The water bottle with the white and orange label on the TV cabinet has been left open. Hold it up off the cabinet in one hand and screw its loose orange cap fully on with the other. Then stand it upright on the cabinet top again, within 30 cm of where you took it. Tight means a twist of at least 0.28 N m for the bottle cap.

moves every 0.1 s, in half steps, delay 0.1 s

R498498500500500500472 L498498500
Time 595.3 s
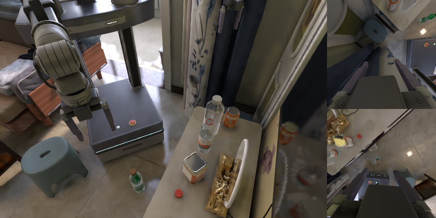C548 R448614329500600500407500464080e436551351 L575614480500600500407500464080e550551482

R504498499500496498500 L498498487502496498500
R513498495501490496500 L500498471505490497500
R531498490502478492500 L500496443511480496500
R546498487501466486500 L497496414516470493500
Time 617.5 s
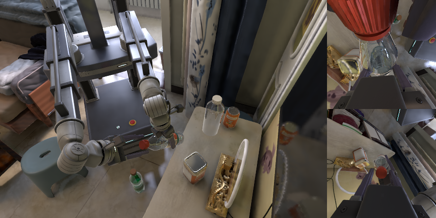C548 R478645339561561551457471586045e430607331 L498669356513599511436500577053e484607373

R500498500425424436500
R500498502425424436500
R500498500425426436500
R500498502425426436500
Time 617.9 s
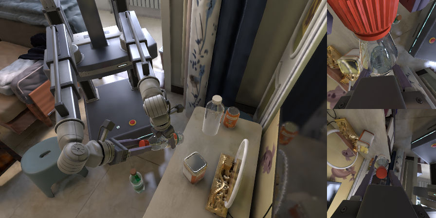C548 R478645339561560551422535552045e430607330 L498669356513599511436500577053e484607373

R498498500425426436500
R500498502425424436500
R500498500425426438500
R500498502425426438500
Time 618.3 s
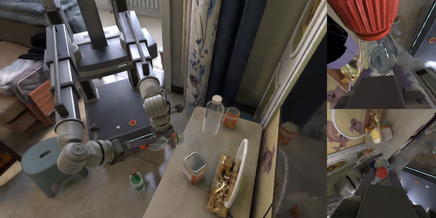C548 R478645339561560551433574494045e430607330 L498669356513599511436500577053e484607373

R498498500425426436500
R500498502425426436500
R500498500423426435500
R500500502425428438500
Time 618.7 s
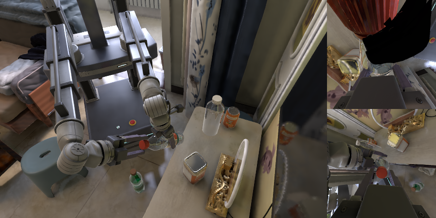C548 R478645339561560551484573433045e430607330 L498669356513599511436500577053e484607373

R500500500432434443500
R500498502445444452500
R500498500465464470500
hold
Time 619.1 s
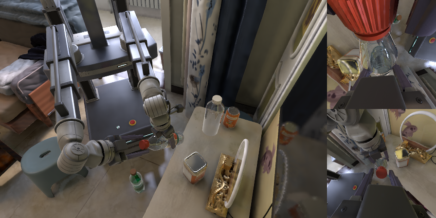C548 R478645339561560551540532414045e430607330 L498669356513599511436500577053e484607373

hold
R500498502500500500497
R500498502500500500497
R500498502500500500497
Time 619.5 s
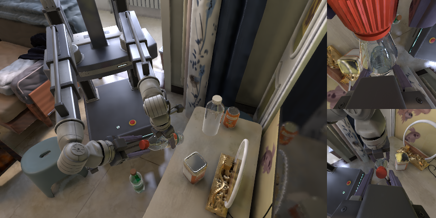C548 R478645339561560551548523415045e430607330 L498669356513599511436500577053e484607373

R500498502500500500497
hold
R500498500500500500497
hold
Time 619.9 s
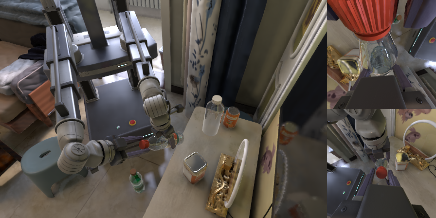C548 R478645339561561551548523415039e430607330 L498669356513599511436500577053e484607373

R500498500500500500497
hold
R500498502500500500497
hold
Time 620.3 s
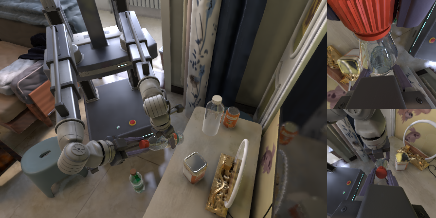C548 R478645339561561551548523415033e430607330 L498669356513599511436500577053e484607373

R498498502500500500497
hold
R500498500500500498497
R500498500500500500497
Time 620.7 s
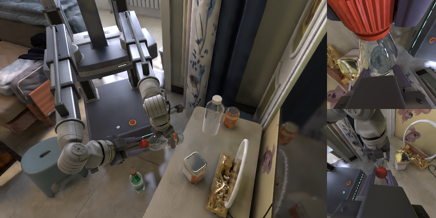C548 R478645339561561551548523415031e430607330 L498669356513599511436500577053e483607373

R500498500500500500497
R500498502500500500497
R500498502500500500497
R500498502500500500497
